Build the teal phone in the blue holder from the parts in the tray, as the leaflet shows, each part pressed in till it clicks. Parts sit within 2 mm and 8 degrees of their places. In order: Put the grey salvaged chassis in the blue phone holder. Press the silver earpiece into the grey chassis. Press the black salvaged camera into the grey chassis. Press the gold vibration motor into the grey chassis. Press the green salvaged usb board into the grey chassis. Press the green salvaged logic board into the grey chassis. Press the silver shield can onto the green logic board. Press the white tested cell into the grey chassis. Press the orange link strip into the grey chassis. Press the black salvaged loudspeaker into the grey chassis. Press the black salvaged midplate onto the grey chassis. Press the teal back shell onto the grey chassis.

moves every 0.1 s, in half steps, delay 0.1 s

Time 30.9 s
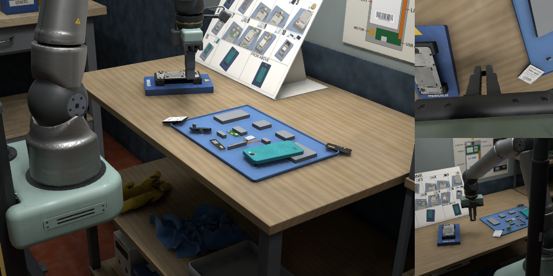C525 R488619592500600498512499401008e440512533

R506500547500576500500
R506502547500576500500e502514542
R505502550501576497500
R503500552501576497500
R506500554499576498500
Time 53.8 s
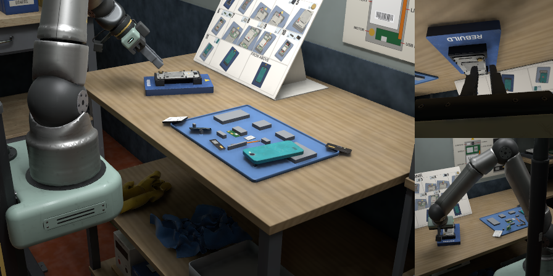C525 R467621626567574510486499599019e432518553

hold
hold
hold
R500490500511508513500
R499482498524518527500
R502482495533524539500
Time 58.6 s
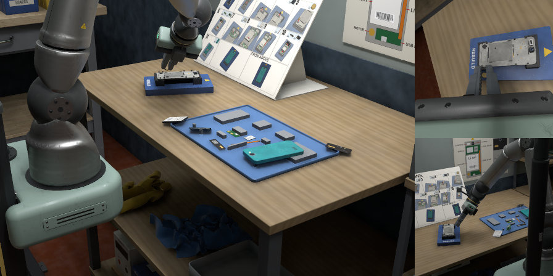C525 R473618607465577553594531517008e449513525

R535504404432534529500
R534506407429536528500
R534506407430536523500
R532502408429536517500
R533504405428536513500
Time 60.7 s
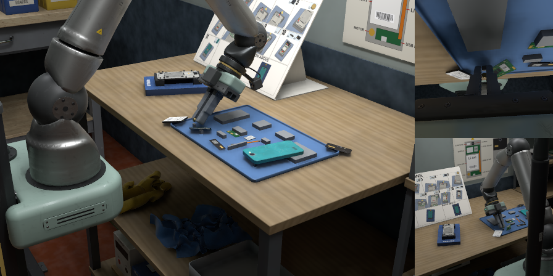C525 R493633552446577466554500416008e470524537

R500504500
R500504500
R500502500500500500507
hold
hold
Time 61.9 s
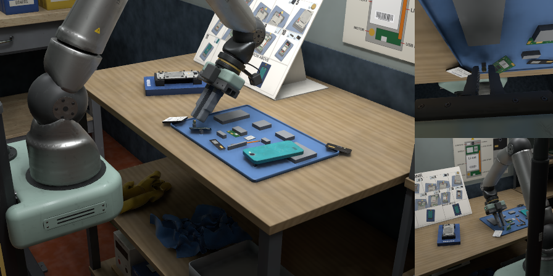C525 R493630552450580467554500416015e467522535

R486478491539502440500
R489496494537500442500
R494514496528500457500
R497524499518500474500
R501518502508500488500
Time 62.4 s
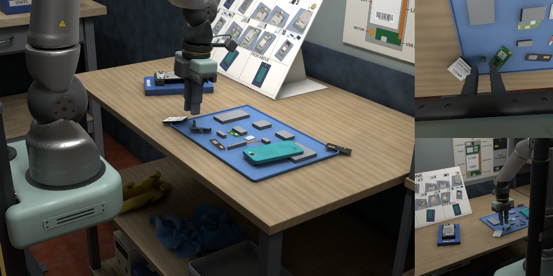C525 R490627550495600496553500415019e434509517

R500506500
hold
hold
R500508500
R500518500
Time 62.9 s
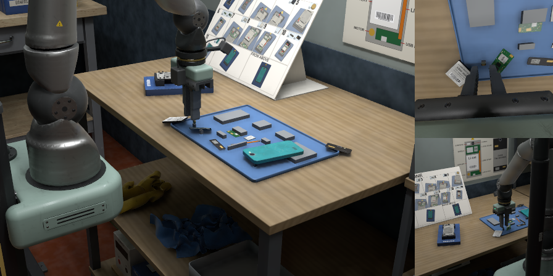C525 R490629550500600500553500415019e433509517

R500518500
R500512500
R500506500
hold
hold
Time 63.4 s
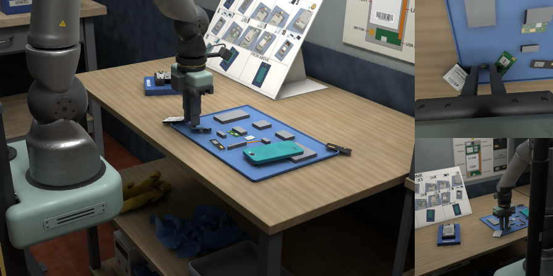C525 R490633550500600500553500415019e435509518

R500500500500500500496
hold
R500500500500500500496
hold
R500500500500500500497
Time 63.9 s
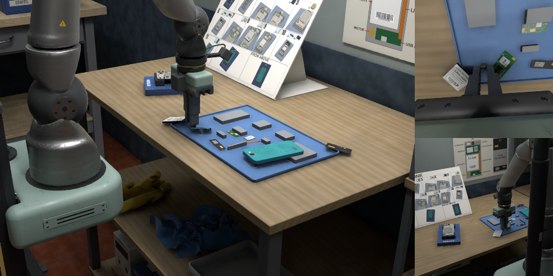C525 R490633550500600500553500415011e435509518

hold
R500500500500500500497
hold
hold
R500480500
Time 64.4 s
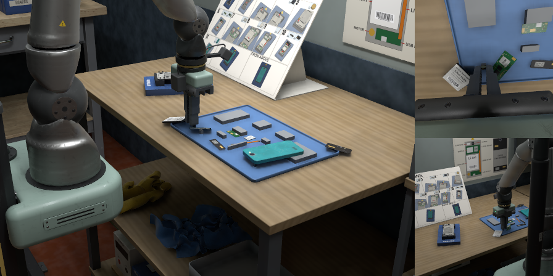C525 R490633550500600500553500415008e435509518

R502460499497494499500
R515454494486472493500
R530460490476448488500
R541474488470438490500
R546490486465436492500
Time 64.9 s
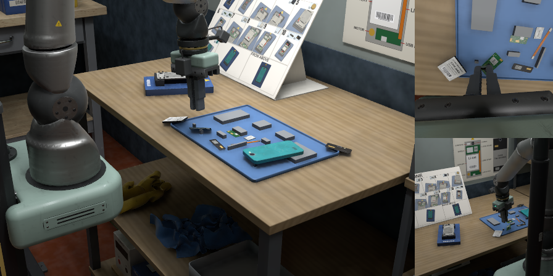C525 R494623549508599489574487434008e430509516

R546498486462436496500
R544496485461436498500
R542498486458438502500
R542500486457440506500
R544500487454442509500
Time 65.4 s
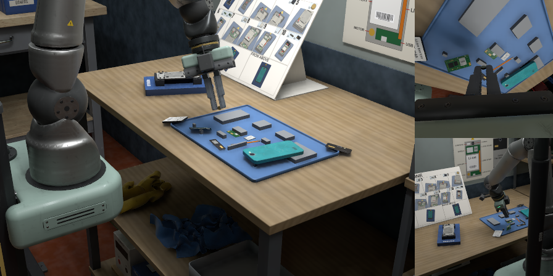C525 R507622545524589462596473497008e439510522

R546504486452446510500
R544516487453450512500
R538526487456454515500
R522534491468468511500
R507534497483484505500
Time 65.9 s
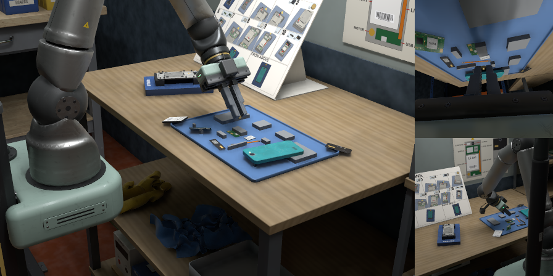C525 R518626541537572442587496550008e452515532

R500520500493494503500
R498506501
hold
hold
R500502500
R500506500
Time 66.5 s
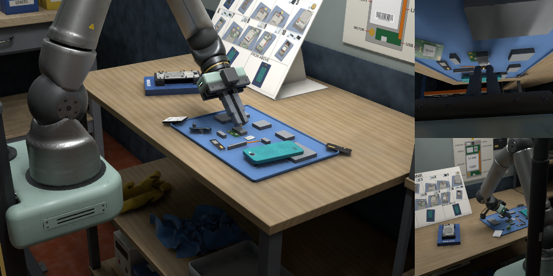C525 R518630541538570440584500554008e457518536

R500506500
R500504500
R500504500
R500504500
R500504500
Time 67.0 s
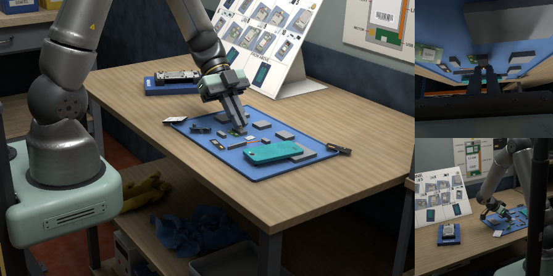C525 R518631541538570440584500554008e458518537

R500502500500500500507
hold
hold
hold
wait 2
R500482500502498499500
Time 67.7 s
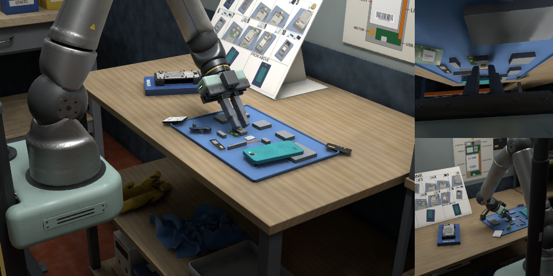C525 R518632541538570440584500554015e458518537

R500466500503494501504
R495466504507476508500
R494478511511460513500
R496500506510466509500
R504522499506480504500
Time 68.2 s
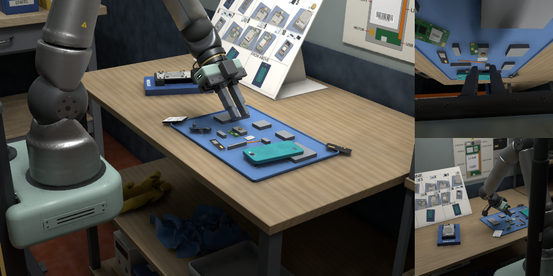C525 R517625542544575451574501567019e449513529

R505520496
hold
hold
hold
R502508499
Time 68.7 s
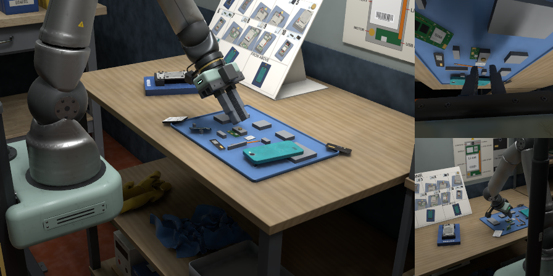C525 R518628542547577457568500574019e448513528

R504518499
R504518499
R501512497
R501506497
hold
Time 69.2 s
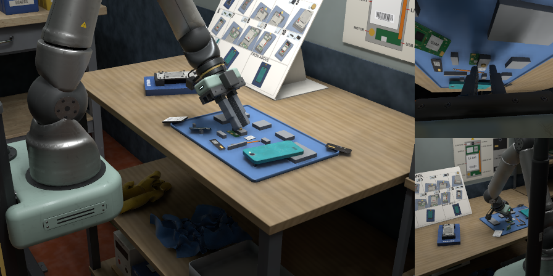C525 R519632541547577457568500574019e451514530

hold
R500500500500500500496
hold
R500500500500500500496
hold
R500500500500500500497
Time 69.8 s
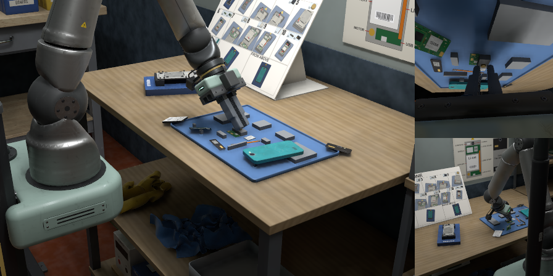C525 R519632541547577457568500574011e451514530

hold
R500500500500500500497
hold
hold
hold
R500480500
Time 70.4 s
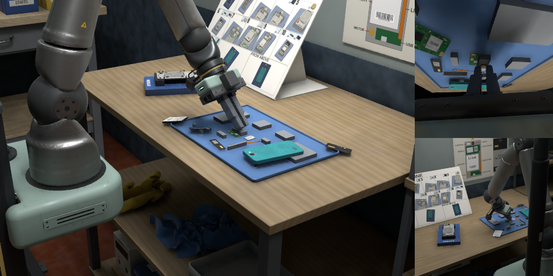C525 R519632541547577457568500574007e451514530

R497460503500498500500
R485450523501492502500
R473452547501488502500
R459464570501484504500
R450480584502478506500
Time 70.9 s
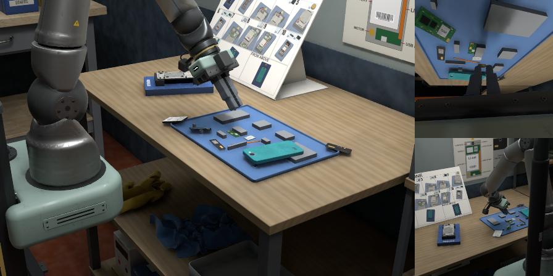C525 R514621548549578461562500578007e443511526

R446490592501474504500
R446494592501472504500
R446500592501470504500
R444500593503470503500
R444500593503468501500
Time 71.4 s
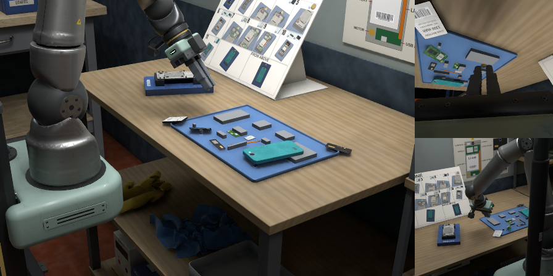C525 R499619574555580475540501592007e438511528

R444500593502466499500
R444502593500468500500
R444500593499468498500
R447500594501470497500
R446500592500472496500
